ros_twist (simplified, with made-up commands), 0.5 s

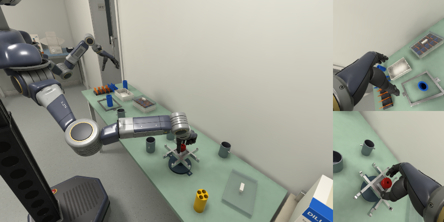R 534 -540 129, 0 0 -100, 94 35 0, 56, tips 15 12 124, 24 82 126, 7 85 126, -10 40 66, -21 39 60. L 546 300 292, 0 0 -100, -100 0 0, 96, tips 15 12 123, 21 -106 124, 4 -106 125, -13 -107 122, -28 -104 102. Base. Camera 100 -908 657, 56 65 -51, 77 -63 5

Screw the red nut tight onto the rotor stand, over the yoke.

right_twist: {linear: {x: -0.002, y: -0.015, z: 0.001}, angular: {x: 0.00, y: 0.00, z: 0.00}}
right_gripper: {position: 0.055}
right_thumb: {thumb_x: 0.000, thumb_y: 0.000, thumb_z: 0.000}
right_index: {index_x: 0.000, index_y: 0.000, index_z: 0.000}
right_middle: {middle_x: 0.000, middle_y: -0.002, middle_z: 0.000}
right_ring: {ring_x: 0.000, ring_y: 0.000, ring_z: 0.000}
right_little: {little_x: 0.000, little_y: 0.000, little_z: 0.000}
left_twist: {linear: {x: 0.000, y: 0.001, z: 0.000}, angular: {x: 0.00, y: 0.00, z: 0.00}}
left_gripper: {position: 0.096}
left_thumb: {thumb_x: 0.000, thumb_y: 0.000, thumb_z: 0.000}
left_index: {index_x: 0.000, index_y: 0.000, index_z: 0.000}
left_middle: {middle_x: 0.000, middle_y: 0.000, middle_z: 0.000}
left_ring: {ring_x: 0.000, ring_y: 0.000, ring_z: 0.000}
left_little: {little_x: 0.000, little_y: 0.000, little_z: 0.000}
cmd_vel: {linear: {x: 0.000, y: 0.000}, angular: {z: 0.000}}
